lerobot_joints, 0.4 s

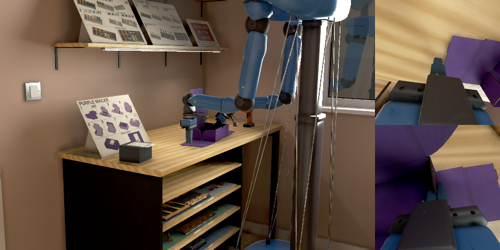R joints -3 -2 87 7 -46 -12, 551 -166 29, 62 13 -77, 21 -98 0, 6. L joints 2 3 92 0 -95 10, 450 231 34, 0 0 -100, 21 -98 0, 0. Torso joints 845. Base. Camera -870 2057 493, 58 -80 -16, -81 -59 1
{"right_j1.pos": -3.5, "right_j2.pos": -2.2, "right_j3.pos": 87.2, "right_j4.pos": 7.5, "right_j5.pos": -46.4, "right_j6.pos": -11.6, "right_grip.pos": 7, "left_j1.pos": 2.3, "left_j2.pos": 2.6, "left_j3.pos": 91.8, "left_j4.pos": 0.0, "left_j5.pos": -94.7, "left_j6.pos": 9.6, "left_grip.pos": 0, "t1.pos": 845.0, "forward.pos": 0.0, "left.pos": 0.0, "turn_left.pos": 0.0}

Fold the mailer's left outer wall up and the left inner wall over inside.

{"right_j1.pos": -3.4, "right_j2.pos": -1.8, "right_j3.pos": 84.9, "right_j4.pos": 8.1, "right_j5.pos": -44.1, "right_j6.pos": -12.0, "right_grip.pos": 0, "left_j1.pos": 0.3, "left_j2.pos": 3.8, "left_j3.pos": 86.2, "left_j4.pos": -0.4, "left_j5.pos": -90.5, "left_j6.pos": 11.6, "left_grip.pos": 0, "t1.pos": 844.4, "forward.pos": 0.0, "left.pos": 0.1, "turn_left.pos": 0.0}
